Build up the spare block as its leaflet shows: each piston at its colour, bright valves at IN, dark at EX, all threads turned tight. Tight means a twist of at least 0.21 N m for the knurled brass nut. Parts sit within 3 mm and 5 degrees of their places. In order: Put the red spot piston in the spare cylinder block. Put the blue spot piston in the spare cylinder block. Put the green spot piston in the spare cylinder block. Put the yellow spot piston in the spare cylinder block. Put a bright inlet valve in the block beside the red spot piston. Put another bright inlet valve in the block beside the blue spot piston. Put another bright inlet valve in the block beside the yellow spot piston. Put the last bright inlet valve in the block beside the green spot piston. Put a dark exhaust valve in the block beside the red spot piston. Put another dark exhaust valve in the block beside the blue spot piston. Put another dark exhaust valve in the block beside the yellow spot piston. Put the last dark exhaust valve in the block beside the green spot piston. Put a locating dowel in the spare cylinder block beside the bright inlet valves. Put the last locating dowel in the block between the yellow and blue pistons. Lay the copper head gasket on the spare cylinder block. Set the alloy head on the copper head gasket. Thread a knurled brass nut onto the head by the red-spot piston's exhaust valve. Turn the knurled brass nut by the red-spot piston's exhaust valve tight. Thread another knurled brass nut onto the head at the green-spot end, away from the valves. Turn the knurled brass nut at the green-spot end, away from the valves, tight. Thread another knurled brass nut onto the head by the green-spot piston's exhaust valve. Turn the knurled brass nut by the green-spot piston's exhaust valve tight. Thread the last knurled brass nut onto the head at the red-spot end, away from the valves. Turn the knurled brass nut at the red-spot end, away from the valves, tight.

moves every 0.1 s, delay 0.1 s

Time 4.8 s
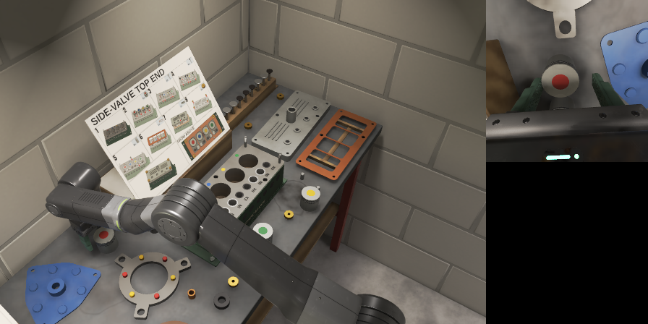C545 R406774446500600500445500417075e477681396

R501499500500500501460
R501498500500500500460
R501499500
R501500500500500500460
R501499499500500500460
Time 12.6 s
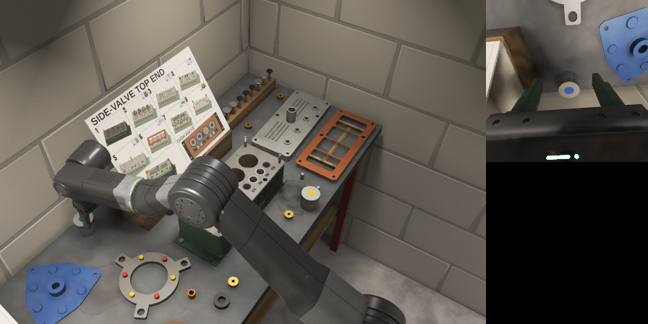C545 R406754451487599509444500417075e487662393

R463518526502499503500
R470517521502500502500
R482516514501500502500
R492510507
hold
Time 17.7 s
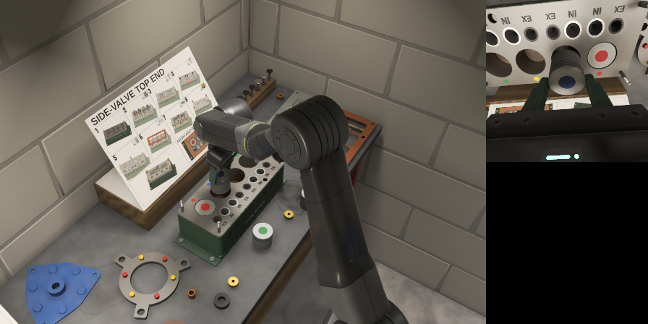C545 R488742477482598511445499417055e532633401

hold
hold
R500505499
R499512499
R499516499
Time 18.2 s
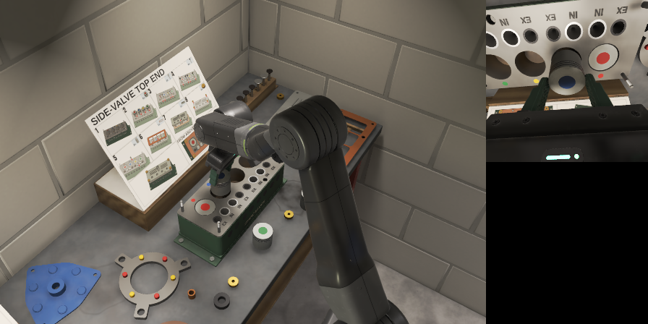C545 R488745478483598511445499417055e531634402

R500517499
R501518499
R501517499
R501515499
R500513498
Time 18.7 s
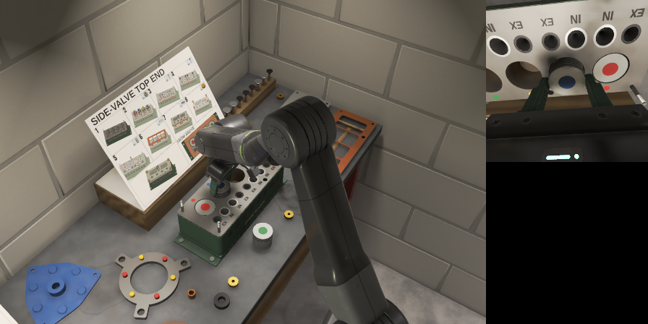C545 R488755478483598511445499417055e528637406

R500507498
hold
R501498499
hold
R500499499501500500520
hold
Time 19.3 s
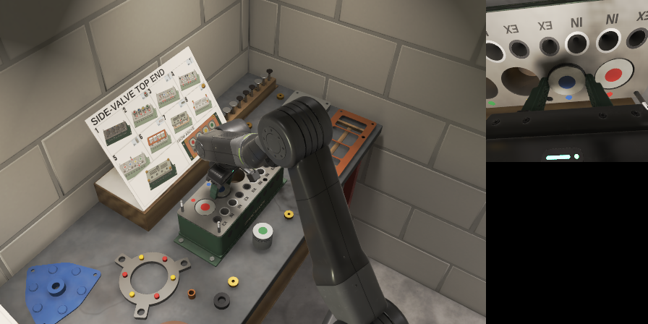C545 R488758478482598511445499417055e527639408

hold
hold
R501499499
hold
R501498499
R503493497
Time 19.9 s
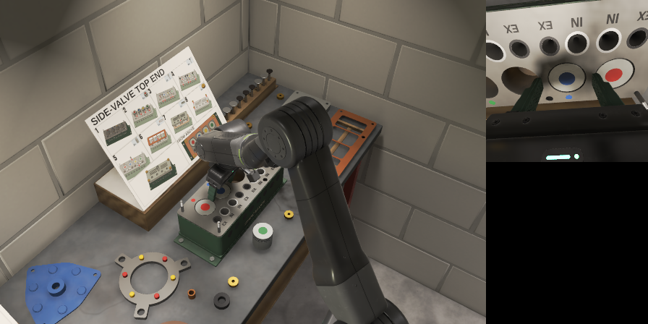C545 R488758478483598512445500417075e527639407

R507488493499500499500
R517488485498500498500
R527492477497500496500
R534495471497500495500
R537498469496500494500
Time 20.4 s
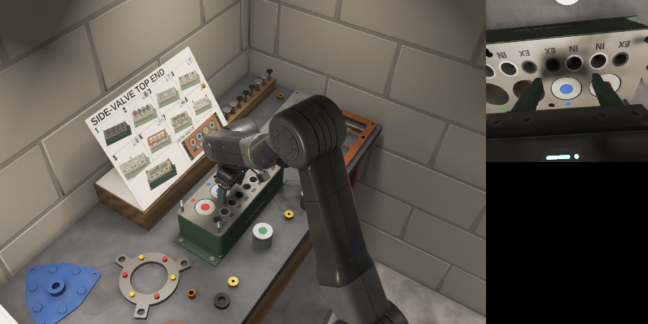C545 R497753470487599508445500417075e531634403

R538502468496500494500
R537507469496500494500
R531515473496500494500
R524521479497500495500
R514521488498500497500
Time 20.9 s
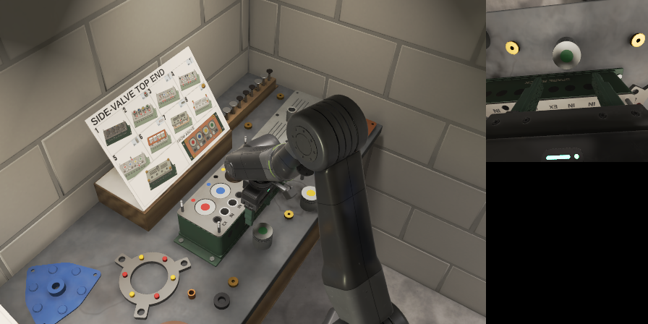C545 R515758455497600501445500417075e538629397

R506517495499500498500
R502510498
hold
hold
R501508499
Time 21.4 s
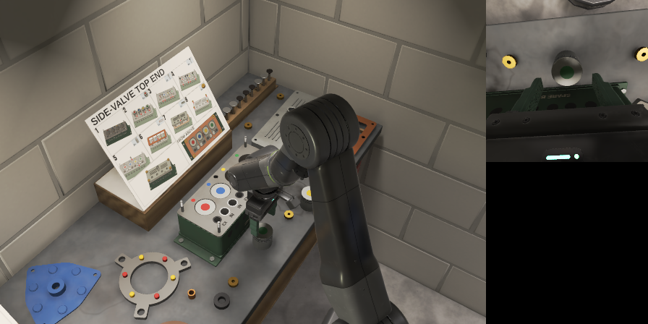C545 R518764453500600500445500417075e536631400

R500517499
R500521499
R500518499
R501510499
hold
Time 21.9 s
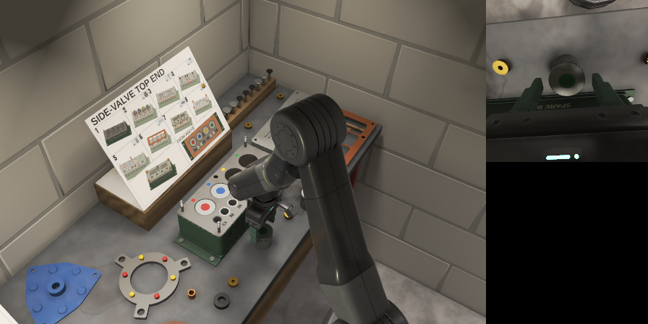C545 R518773453500600500445500417075e532635405

hold
R500499499
R500500499500500500460
R500500499500500500460
R500499499500500500460
hold
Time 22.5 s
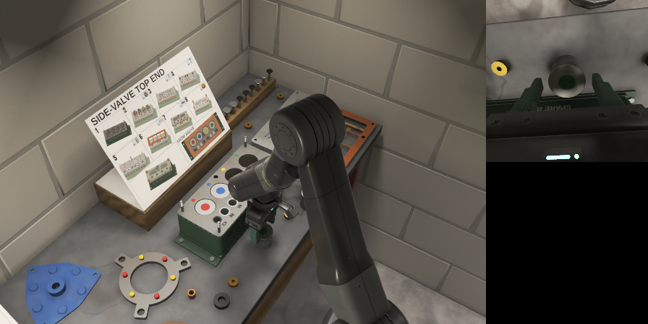C545 R518773453500600500445500417075e532636406

R501499499500500500460
R501499499500500500490
R500497499500500500490
R500489499500500500490
R500479499
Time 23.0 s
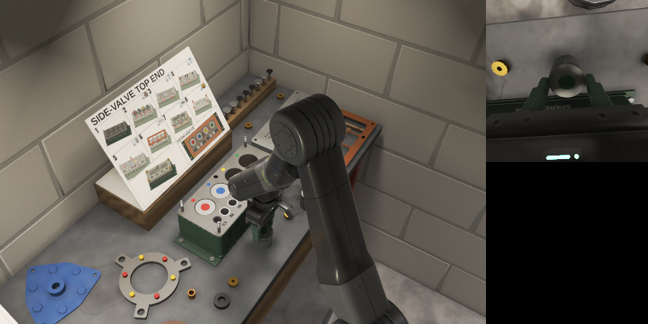C545 R518773453500600499445500417056e532636406

R501466500
R500454502
R499448505
R498449509
R497452517
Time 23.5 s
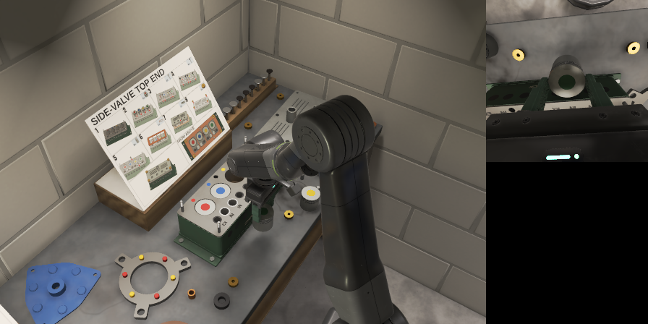C545 R518751455500600500445500417056e540627394

R496457525
R494467535
R492479543
R491492548
R491502549
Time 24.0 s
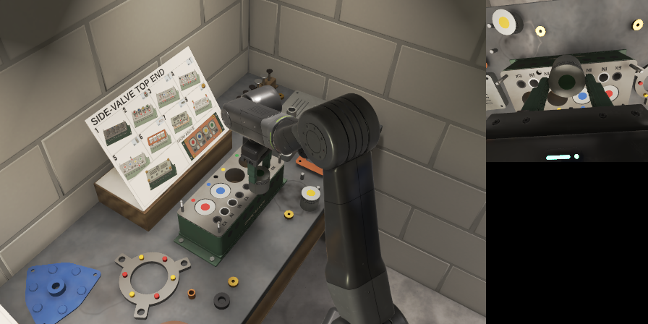C545 R514733473500600499445499417056e542627396

R491507549
R491509548
R492511547
R492512543
R494512530
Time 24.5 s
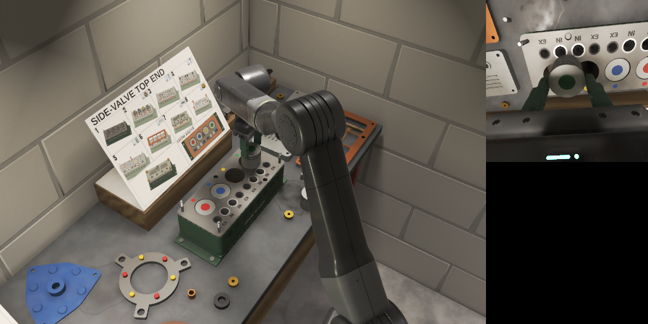C545 R509738500500600499445499417056e535642417

R497510516
R499505506
hold
hold
hold
hold
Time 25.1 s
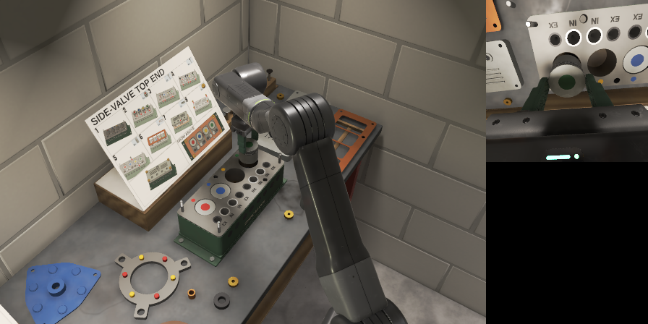C545 R508742508500600499445500417056e532649425

R500505499
R500512498
R500517498
R501518498
R501518498
R500517499
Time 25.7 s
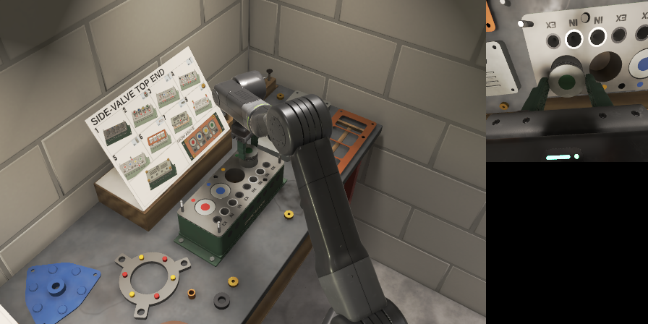C545 R508750507500600499445500417056e531651427

R500516499
R500514499
R501507498
R501500498501500500500
hold
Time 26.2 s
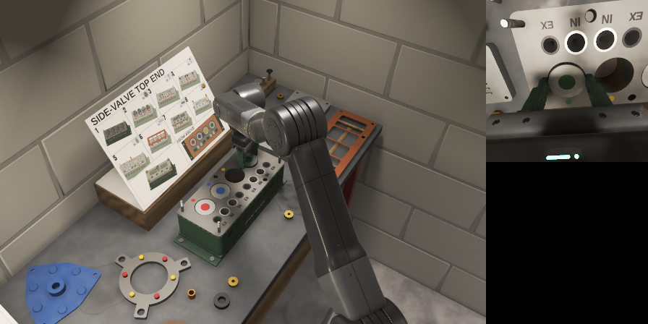C545 R508758507500600499445499417056e530655429

R500498499
R500499499500500500519
hold
hold
hold
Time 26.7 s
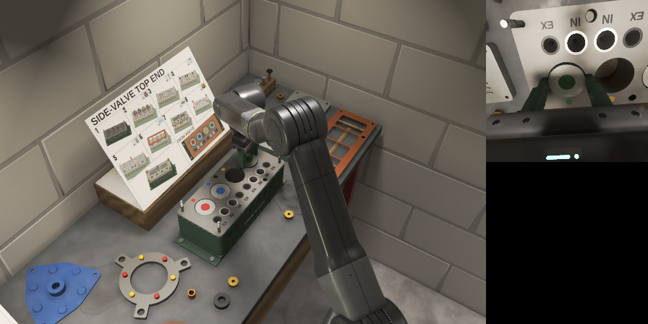C545 R508758507500600500445500417061e530654429

R501498499
R502491498
R505484498
R517483497
R531487495
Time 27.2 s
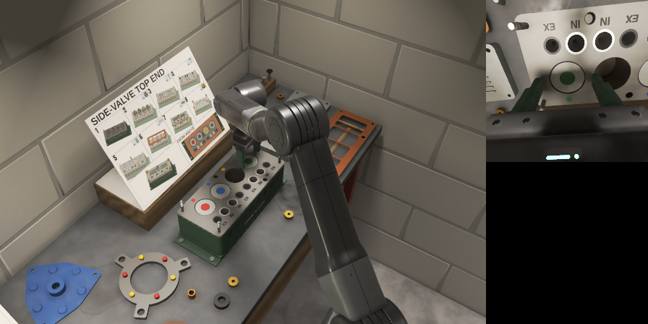C545 R509755507500600500445500417075e531653428

R542493493
R546499491
R547504487
R545508483
R542511477
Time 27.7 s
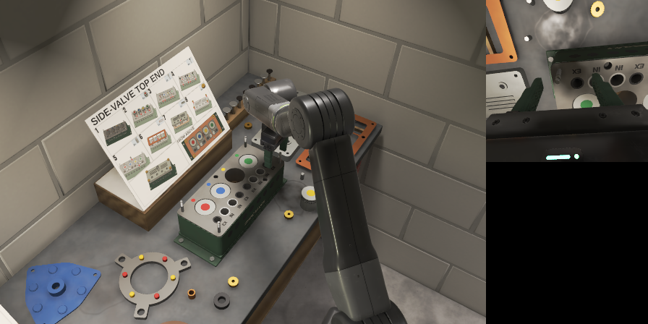C545 R531752504500600500445500417075e542645425

R540513473
R536515472
R531516475
R522515481
R513512489
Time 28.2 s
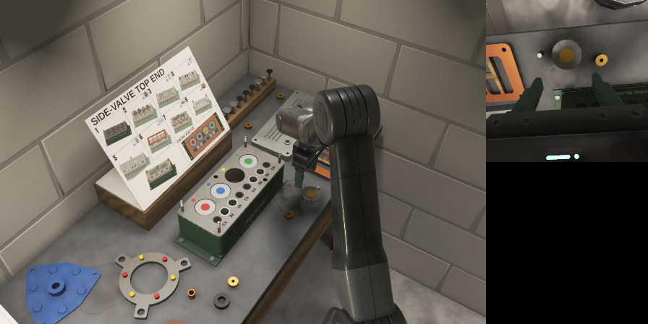C545 R551761491500600500445500417075e551640421

R505507494
R501502498
hold
hold
R500508499
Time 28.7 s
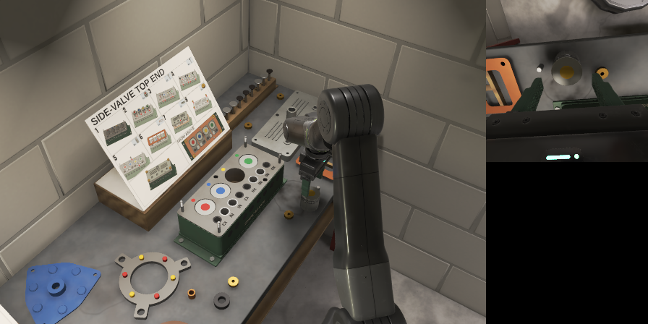C545 R555764488500600500445500417075e553640422

R500517499
R500521499
R500518499
R500510499
R500503498
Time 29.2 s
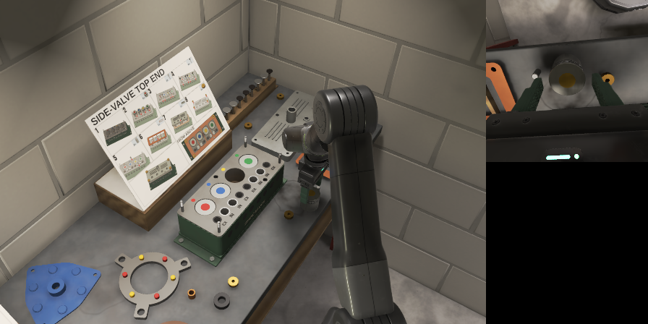C545 R555773488500600500445500417075e552644426

hold
hold
R500499499500500500460
R500499499500500500460
R500499499500500500460
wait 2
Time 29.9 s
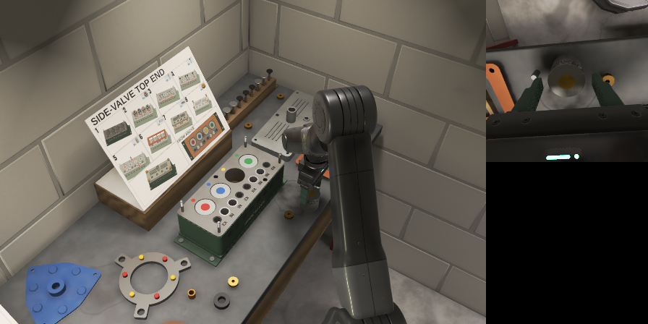C545 R555773488500600500445500417065e551645427

R501499499500500500460
R501497499500500500490
R500489499500500500490
R499477499500500500490
R496462499
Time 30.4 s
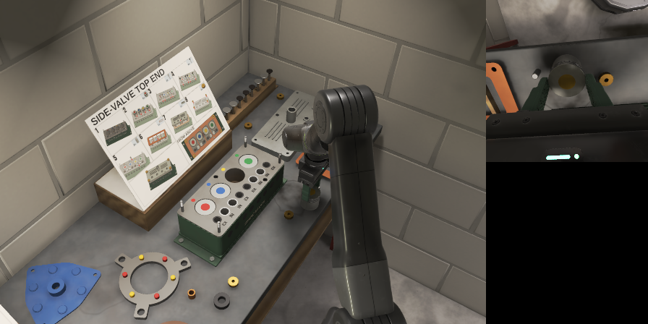C545 R555770488500600500445500417056e552644426

R492451500
R485448501
R477452501
R466460502
R457469503
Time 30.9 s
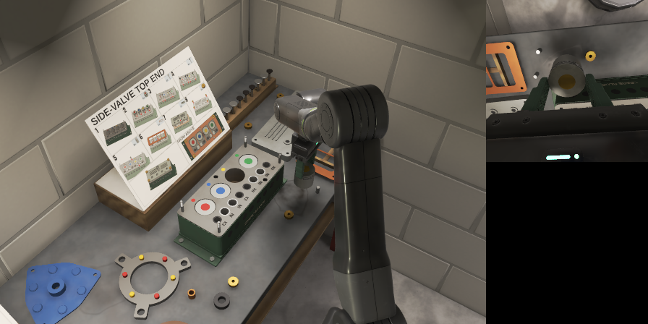C545 R546745489500600500445500417056e552635413

R451481504
R447491504
R446497504
R446500503
R447502503
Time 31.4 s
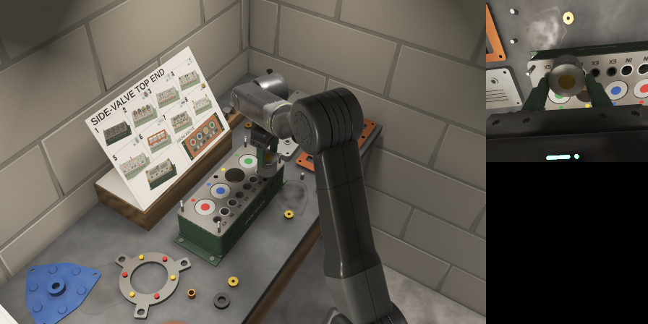C545 R518739491500600499445500417056e541636412

R451503503
R464506502
R479508500
R491505500
hold
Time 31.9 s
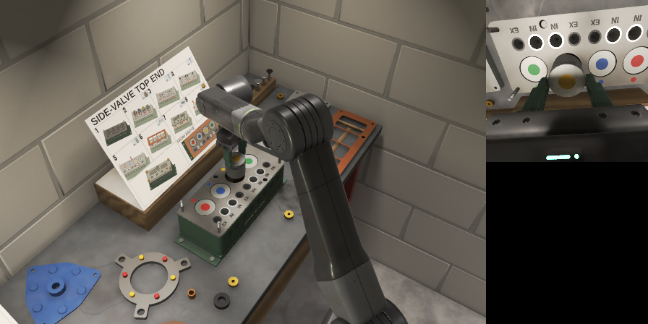C545 R498742493500600499445500417056e529643415

hold
hold
R501505498
R501513498
R500517499
R500518499
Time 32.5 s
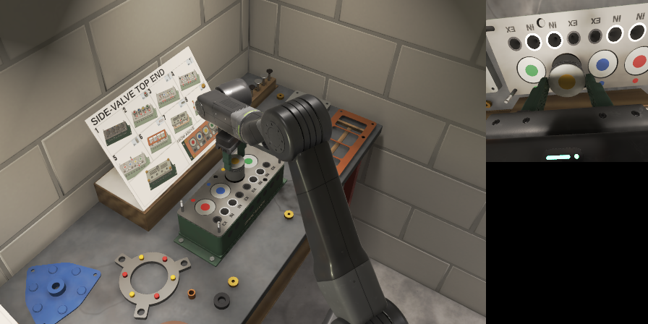C545 R498746492500600499445500417056e528644416

R500518499
R501517498
R501516498
R500513499
R500507499
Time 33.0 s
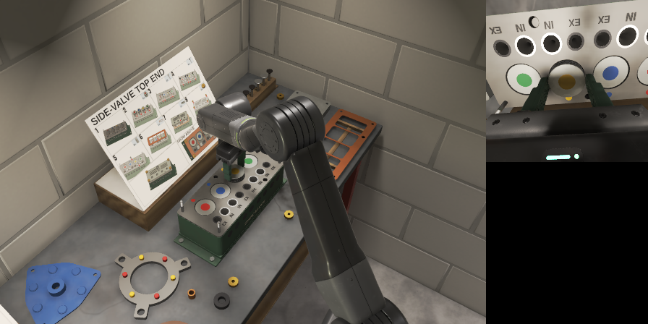C545 R498756492500600500445500417056e526647419

hold
hold
hold
R500499499501500500511
hold
hold
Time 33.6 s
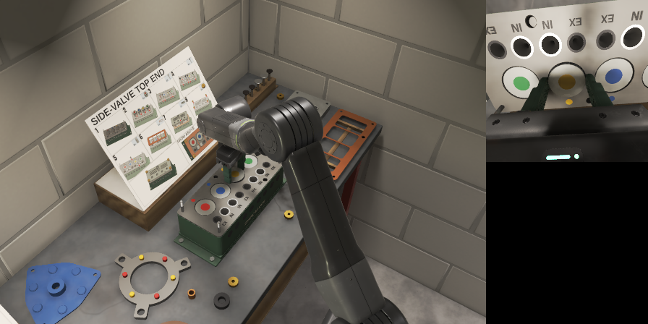C545 R498758493500600500445500417056e525648420

hold
R501498498
R501492496
R500486490
R499483477
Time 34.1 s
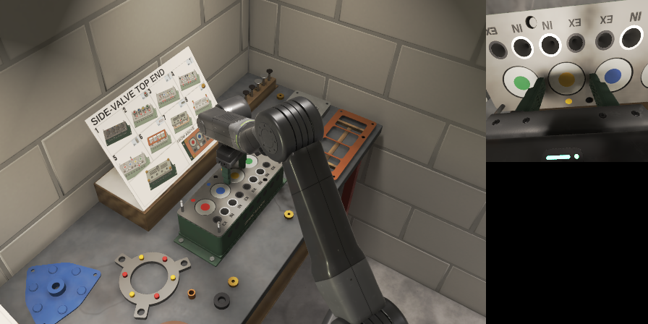C545 R498757492500600500445500417067e526647419

R499483464
R499486457
R499491458
R500498468
R500503479
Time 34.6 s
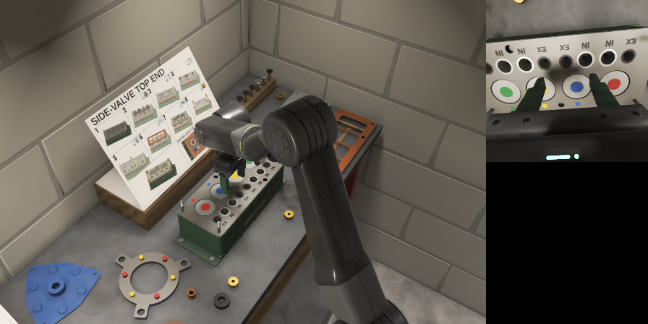C545 R497750474500600501445501417067e529637405

R500503490
hold
hold
hold
hold
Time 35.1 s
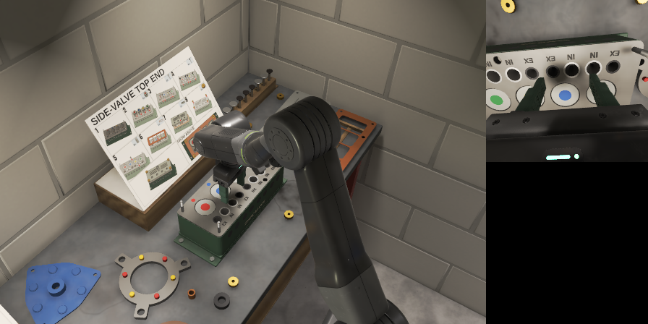C545 R497751469500600500445500417067e529635403

B500498500
B501493499
B501484499
B502475498
B503468498
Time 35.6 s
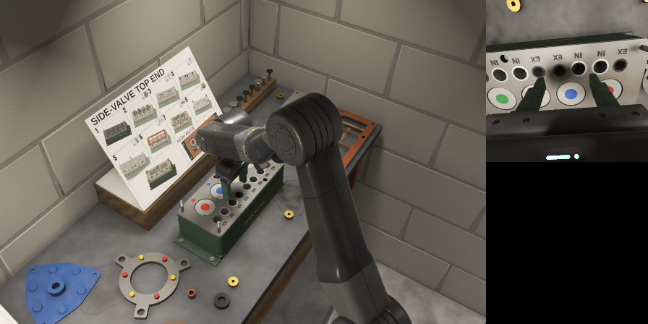C545 R499751473500600500445500417067e531635406

B503461497
B503454496
B504448496
R501499500 B505443496
B505439495
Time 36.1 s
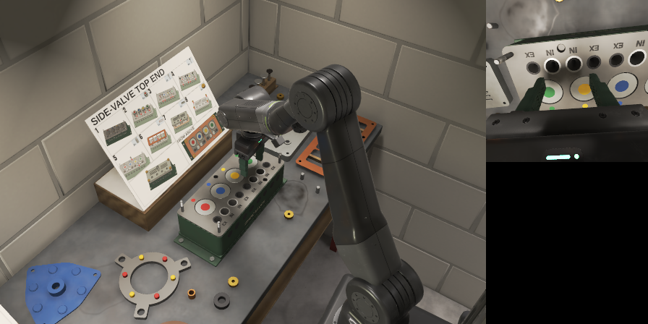C545 R512751497500600500444500417067e542635427

B505435495
B505433495
B505431495
B506431495
B506431495
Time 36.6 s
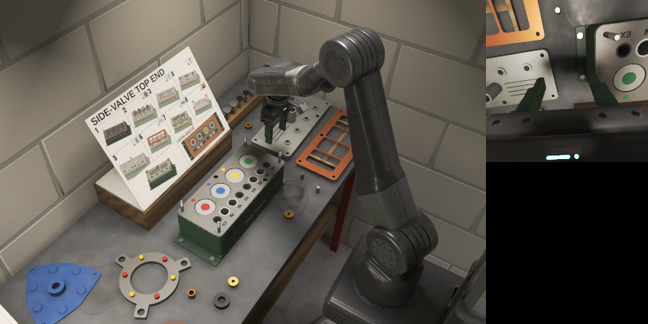C545 R531751531500600500442500419067e559635460

B505433495
B505435495
B505438495
B504443495
B504448496
